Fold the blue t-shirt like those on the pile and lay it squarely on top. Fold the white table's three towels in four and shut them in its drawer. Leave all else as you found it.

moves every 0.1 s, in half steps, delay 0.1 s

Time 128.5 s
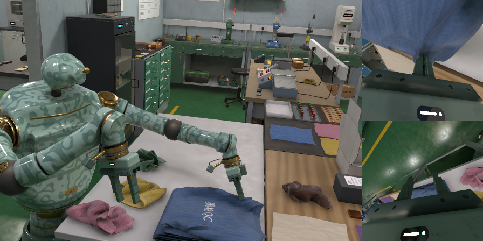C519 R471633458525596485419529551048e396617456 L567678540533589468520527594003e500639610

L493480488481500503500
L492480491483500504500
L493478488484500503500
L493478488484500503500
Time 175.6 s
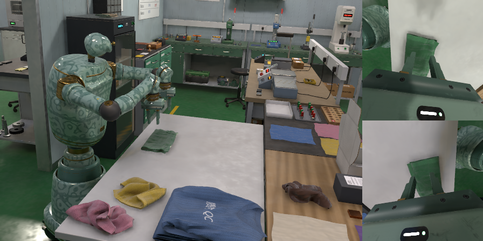C519 R472658681505600499402505521036e428624627 L486658743504600499598495479036e469623812

R492482499501500504500 L491482505
L496494501500500503500
hold
hold
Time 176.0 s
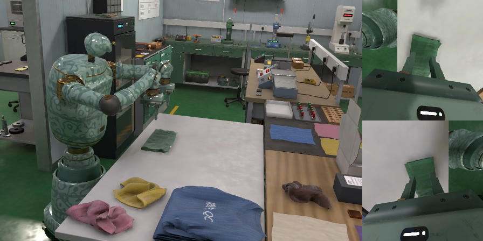C519 R470653681500600500402500521036e428619626 L484653745500600500598500479036e469618813

hold
hold
B500498500
B500494500
B500487500
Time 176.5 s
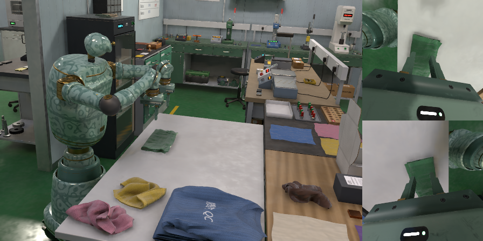C519 R470653680500600500402500521036e428619625 L484654744500600500598500479036e469618812

B500479500
B500472500
B500466500
B501460501
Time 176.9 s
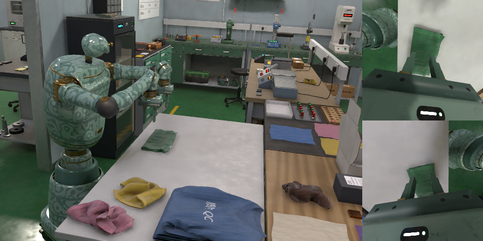C519 R468653671500600500402500521036e426619618 L482654735500600500598500479036e467618805

B501454501
B500448500
B500444500
B500440501
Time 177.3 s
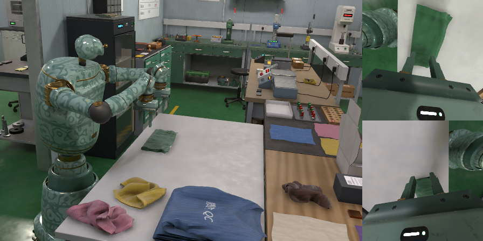C519 R464654652500600500402500521036e422619600 L477654716500600500598500479036e463618787

B501437501
B501434500
B501432500
B500431501
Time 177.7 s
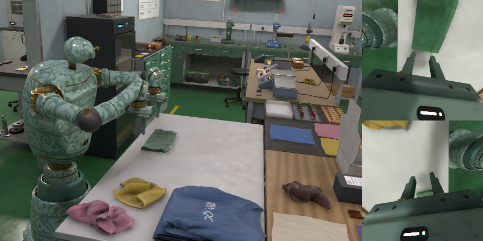C519 R459654626500600500402500521036e417619575 L472654690500600500598500479036e458618762

B500430501
R498498501 B500431501
B501432500
B501434500
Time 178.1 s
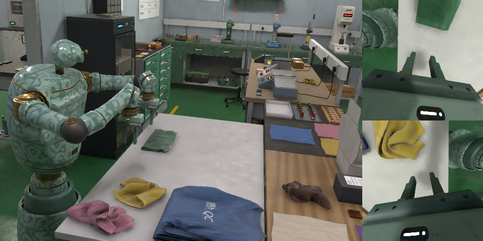C519 R452653598500600500402500520036e411619547 L465653662500600500598500479036e451618733

B500437500
B500440501
B500444501
B501449501
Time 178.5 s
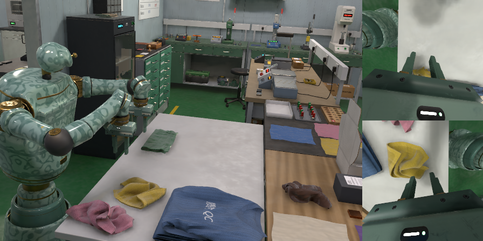C519 R447653573500600500402500520036e406619521 L460653636500600500598500480036e446618707

B501455500
B500460500
B500466500
L498498501 B500473500
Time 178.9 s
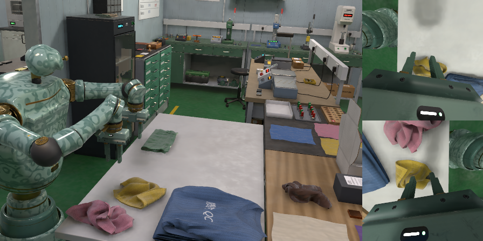C519 R443653555500600500402500520036e402619502 L456654618500600500598500480036e442618688

B500480500
B500487500
hold
hold
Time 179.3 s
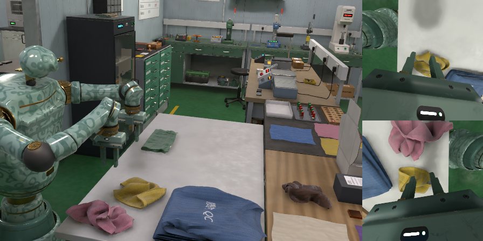C519 R442653547500600500402500520036e400619493 L455653611500600500598500480036e440618680

hold
hold
hold
R498498494 L497502490500496500500
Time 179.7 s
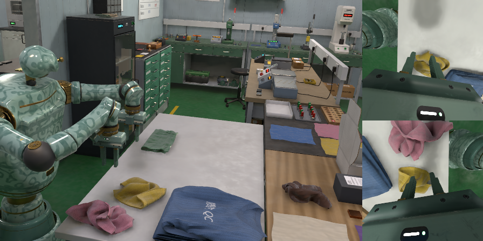C519 R442653547500600500402500520036e400619493 L455653611500600500598500480036e440618679

R499496490500500500503 L493506480500490500500
R500494482 L489510462500484500500
R499494474 L487512451500478500500
R499494467 L485516439500474500500
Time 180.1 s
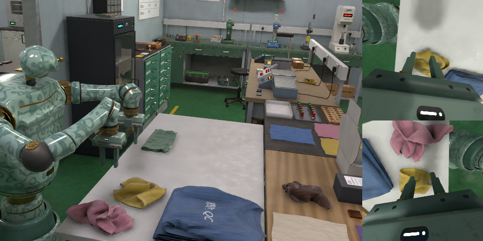C519 R442653545500600500402500520039e399619491 L453655605500600500599500488036e441618676

R499492464 L482518432500470500500
R500490463 L481520427500470500500e507504434
R500490463500500500503 L482520429500468500500e504506434
R499492464 L482520429500468500500e501504433
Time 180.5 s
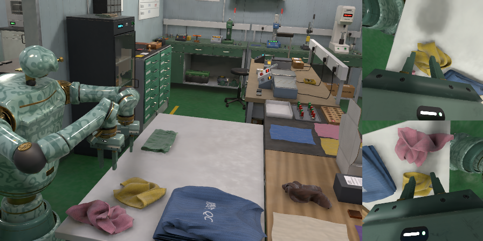C519 R442651537500600500402500520042e395618487 L450659591500600500600500509036e442617664

R497492463 L482522429500470500500
R499492462 L484534438500476500500
R500490463500500500503 L486548449499484498500
R500492469 L490558464499492498500
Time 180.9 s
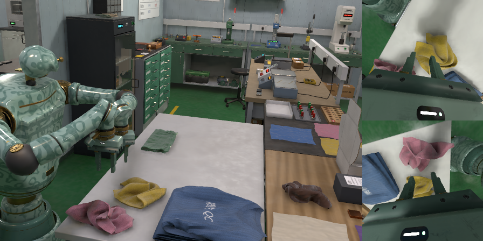C519 R442650529500600500402500520045e392618483 L447666577500600501596500529036e442619650

R499492474 L493560477
R499494480 L496550485
R500496484 L497534490
L498516494
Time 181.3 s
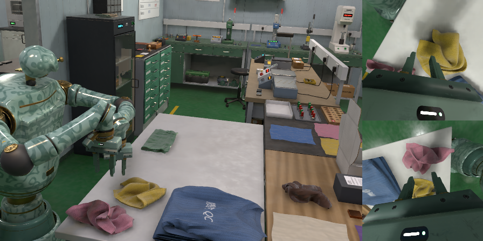C519 R442648524500600501402500520045e389617481 L445677573500600501595500531036e440626645

hold
hold
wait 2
L501506502
L504516502
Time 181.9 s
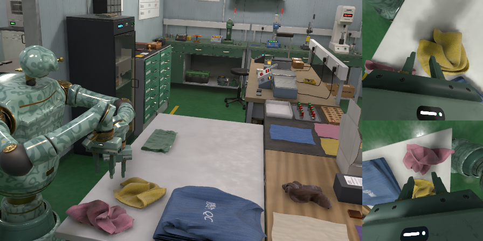C519 R442649523500600500402500520045e388617481 L445678572500600500595500531036e440628644

L505528503
L507536502e494534502
L508540504
L508540504
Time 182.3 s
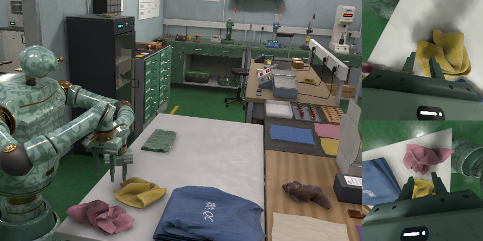C519 R442649524500600500402500520045e388617481 L447684572500600500595500531036e439632644

L504540502
L500538500
L498532501
L498522501
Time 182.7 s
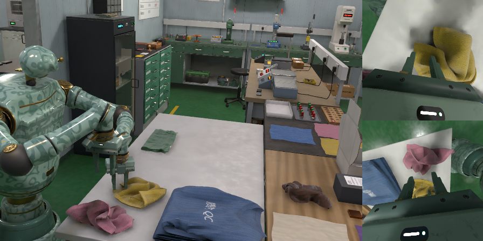C519 R442648524500600500402500520045e389617481 L448693573500600500595500531036e438639644

hold
L500502500
hold
hold
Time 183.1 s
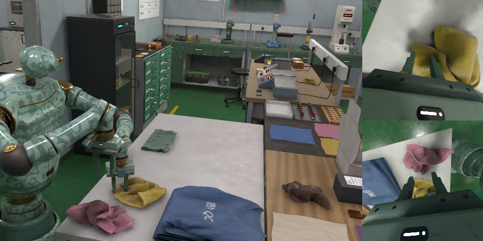C519 R442648524500600500402500520045e389617481 L448695573500600500595500530036e437640644

hold
hold
hold
L497504500
L497510500
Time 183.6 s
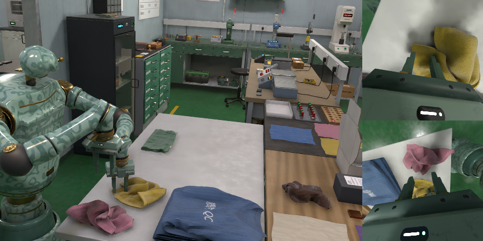C519 R442649524500600500402500520045e389617481 L448695573500600500595500531036e437640644

L498512501
L500510500
L500506500500500500497
hold
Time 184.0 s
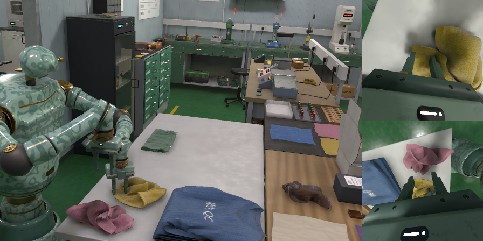C519 R442648524500600500402500520045e389617481 L448697573500600500595500531036e437641644

hold
hold
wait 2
L498504501500500500497
hold
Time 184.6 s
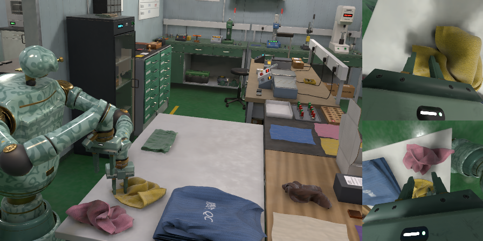C519 R442648524500600500402500520045e389617481 L448697573500600500595500531030e437641644

hold
hold
L500506500500500500496
hold
hold
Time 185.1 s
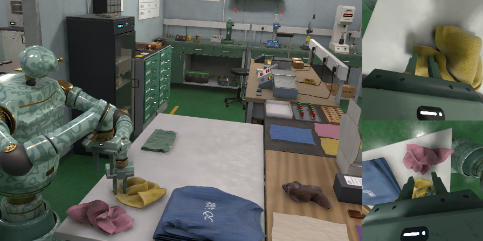C519 R442648524500600500402500520045e389617481 L448697573501600500595499531026e437641644

hold
L498506501500500500496
hold
hold
hold
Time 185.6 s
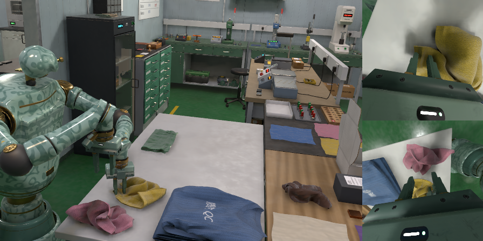C519 R442648524500600500402500520045e389617481 L448697573501600500595499531023e437641644

L498506501501500502496
hold
hold
hold
L498506501500500500496
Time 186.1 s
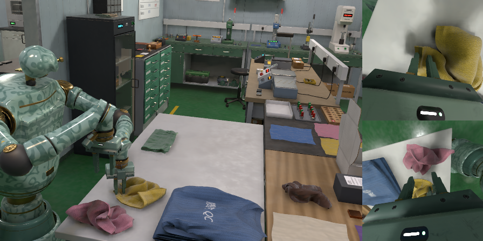C519 R442648524500600500402500520045e389617481 L448697573500600500595500531019e437641644

hold
hold
hold
L498506501500500500492
L498506501500500500492
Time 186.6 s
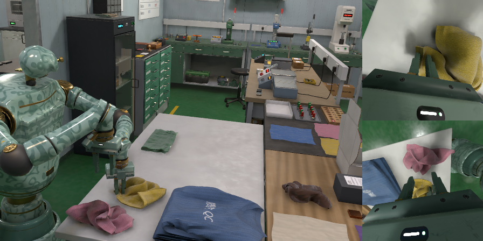C519 R442648524500600500402500520045e389617481 L448697573500600500595500531015e437641644

L501506502
hold
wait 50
L501496502
L501484502
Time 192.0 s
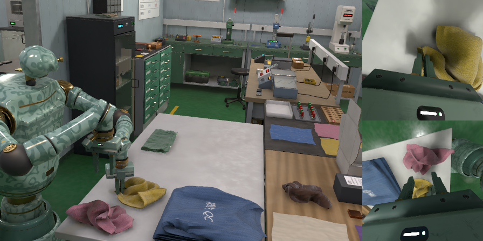C519 R442648524500600500402500520045e389617481 L448697573500600500595500531007e437641644

L501468502
L500452503
R497498500 L502442512500504500500
L505440522500508500500
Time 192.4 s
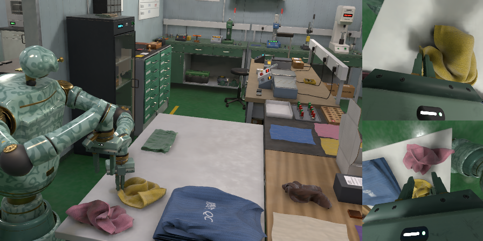C519 R442648524500600500402500520045e389617481 L448691573500600500595500531006e438637645

L507438530500512500500
L510438536500514500500
L510440536501514502500
L510440536501514502500e506468529
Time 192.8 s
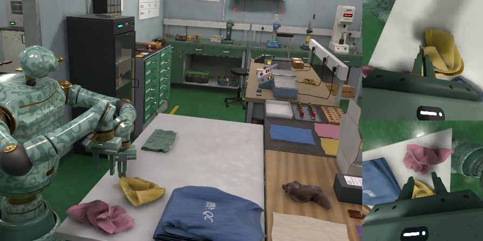C519 R442648523500600500402500520045e388617481 L449679579501600500597499524006e441629651

L510440536500514500500
L510442536500514500500
L510440536500514500500
L511442538501514502500
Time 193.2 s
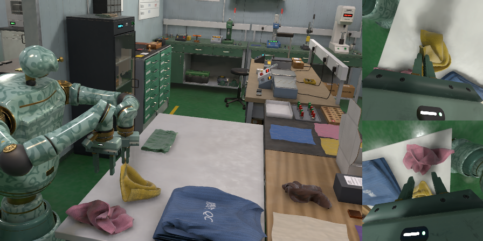C519 R442648523500600500402500520045e388617481 L452666586500600500599500514006e442622657

L512446542501514502500
L513454547500514500500
L514462554502512499500
L515468561502512499500
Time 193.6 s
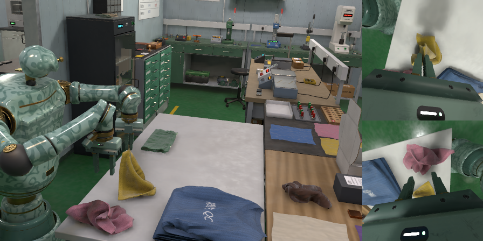C519 R442648523500600500402500520045e388617481 L455654596500600500600500502006e442614667

L516468562500512500500e492492549
L516470562500514500500
L515470561500514500500
L515470561501512502500
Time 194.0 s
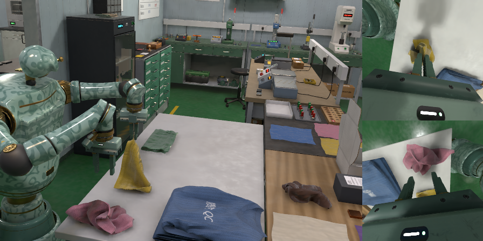C519 R442648523500600500402500520045e388617481 L458649607500600500600500494006e441613675

L518470561501512502500
L516470560502512499500
L515472555502512499500
L512476548500510500500e484480534
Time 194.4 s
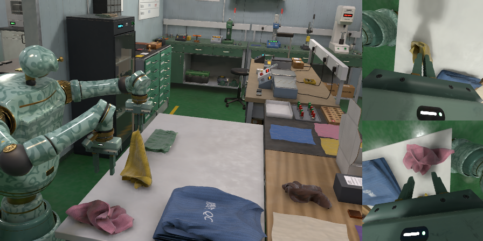C519 R442648523500600500402500520045e388617481 L462643620500600500599500485006e438609685

L508482538500508500500
L506486526
L503494513
hold
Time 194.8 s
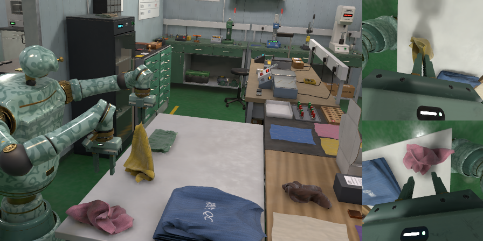C519 R442648523500600500402500520045e388617481 L464639628500600500598500479006e435607691

hold
hold
L497498500500502500500
hold
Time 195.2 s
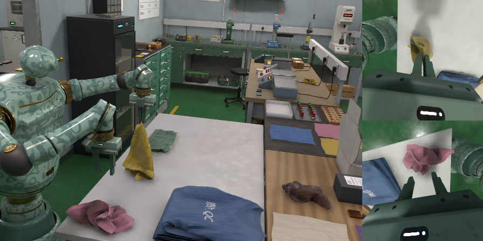C519 R442648523500600500402500520045e388617481 L464639629500600500598500480006e435606691

hold
hold
hold
hold
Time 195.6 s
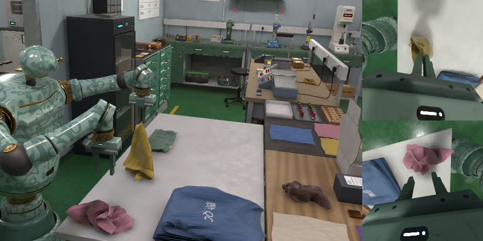C519 R442648523500600500402500520045e388617481 L464638629500600500598500479006e435606691

hold
hold
hold
hold
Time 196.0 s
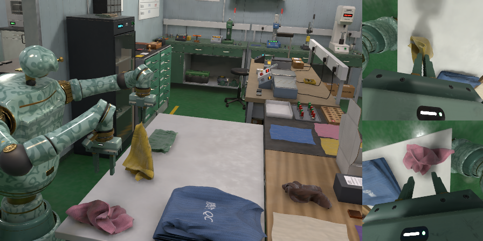C519 R442648523500600500402500520045e388617481 L464638629500600500598500479006e435606691

hold
hold
R501500507503502497500 L501494502499498498500
R500500516507502496500 L503488503497494500500
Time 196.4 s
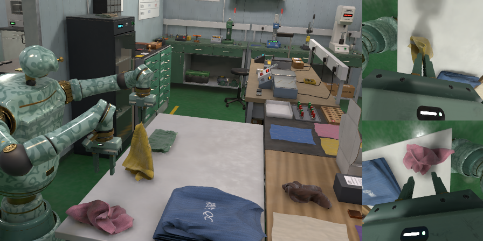C519 R442648523500600500402500520045e388617481 L464638629500600500598500479006e435606691

R499500524512504495500 L507482505494492500500
R500500531515506493500 L507478505492490499500
R502502540519508492500 L508472506490486498500
R502500546524508491500 L511468509489484496500
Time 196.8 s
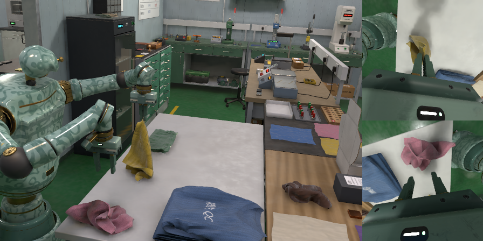C519 R442649528504600508403502523045e388620481 L465635629501600496599499484006e434605692

R502500548525508489500 L511466509487484498500
R502500548525508489500 L512466508487484498500
R502502546524508491500 L512466508487484498495
R502500546524508491500 L512468508489484496500
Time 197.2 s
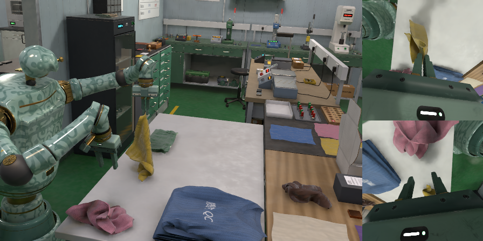C519 R443649538512596524405505529045e388626481 L468629631503599488600496496006e432603695

R502500546524508488500 L509466508490484498500
R502500548524508488500 L509466508489484499500
R502500546525508489500e495544510 L512466508487484498500
R503498547524508491500e496546511 L513468510487484498500
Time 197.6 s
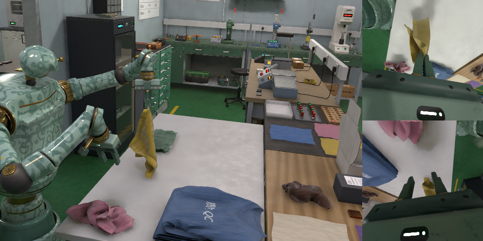C519 R444650547522590538407507536045e386633481 L470622633506598481600495508004e431601697

R502498546524508491500 L513466510489484496500
R502498546525508489500 L512466508489482496500
R502498546525508489500 L511466507487482498500
R502498546524508491500 L512466508487484498500
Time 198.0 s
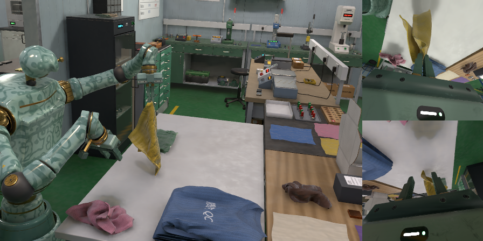C519 R445649557530580551410507542045e385642484 L473615634511596473598494520004e429600699

R503498544522508489500 L512466511487484498500
R503498544524508488500 L511466509489484496500
R502498546525508489500 L512466508489482496500
R502498543525508489500 L512466508487484498500
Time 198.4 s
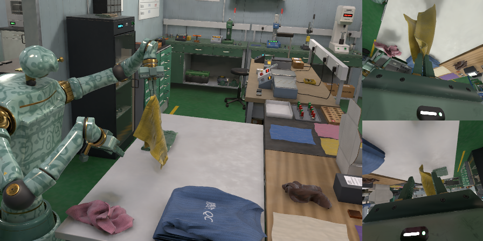C519 R446649567539568562413506549045e384651487 L476608636516593466595495531004e428598700

R502498543524508491500 L512466508487484498500
R502498543524508491500e486556536 L513466510489484499500
R501496544524508488500 L513466510490482498500
R502498543522508489500 L512466508489484496500
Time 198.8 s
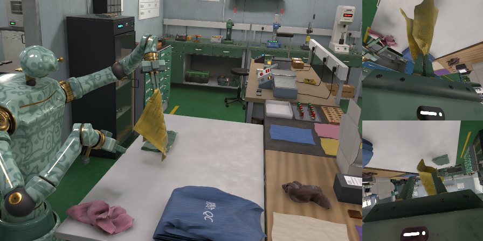C519 R446649577549552571417503555045e381665496 L479601638522589460590498544004e427596701

R501496538521508490500 L509468508489486496500
R501496533519506492500 L509474508490488498500
R502498524515504493500 L508480506493490498500
R500498516510504497500 L505484503494492500500
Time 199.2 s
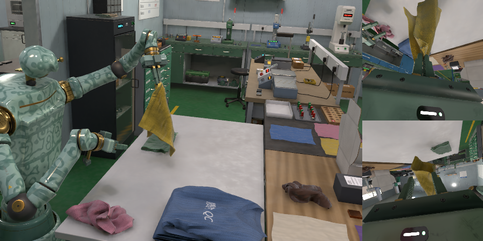C519 R447648584555539574419501559045e378671501 L481595640527586457586499551004e426595701

R499498508506502498500
hold
hold
hold
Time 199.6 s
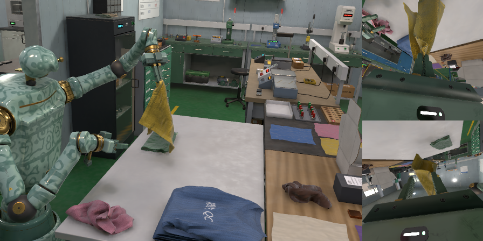C519 R447648586557534575420500560045e377674504 L482593640529585455584500554004e426594701

hold
hold
hold
hold
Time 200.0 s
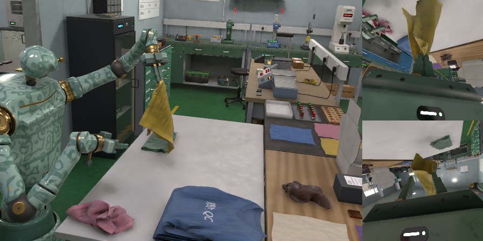C519 R447648586557534575420500560045e377674504 L482593640529585456584500554004e426594701

hold
hold
hold
hold
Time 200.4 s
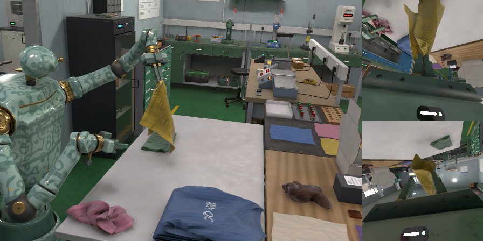C519 R447648586557534575420500560045e377674504 L482593640528585456584500554004e426594701

hold
hold
hold
hold
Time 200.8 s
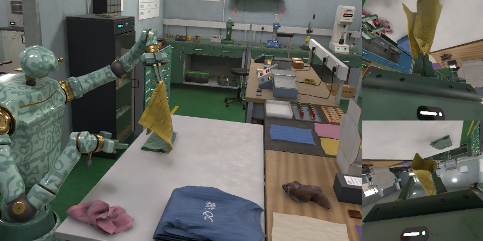C519 R447648586557534575420500560045e377674504 L482593640528585456584500554004e426594701

hold
hold
hold
hold
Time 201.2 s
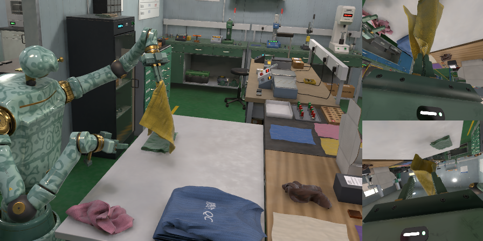C519 R447648586557534575420500560045e377674504 L482593640528585456584500554004e426594701

hold
hold
hold
hold
